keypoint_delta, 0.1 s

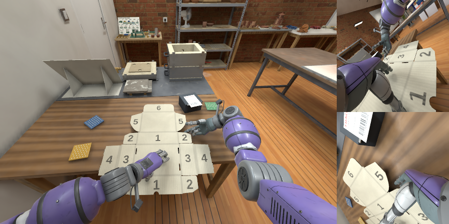R 95 501 437, -99 10 -11, 6 94 34, 71, tips 15 -12 123, 15 105 124, 6 44 74, -10 41 66. L -48 553 256, 9 95 29, -69 27 -67, 96, tips 15 12 123, 21 -106 124, 4 -106 125, -13 -107 122. Base. Head -4 42. Camera 1312, 0 67 75, 100 0 0

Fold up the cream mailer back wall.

R500500500500496499501504502t500500500i500500501m500500500r500500500 L500500500500501501500500501t500498501i500500500
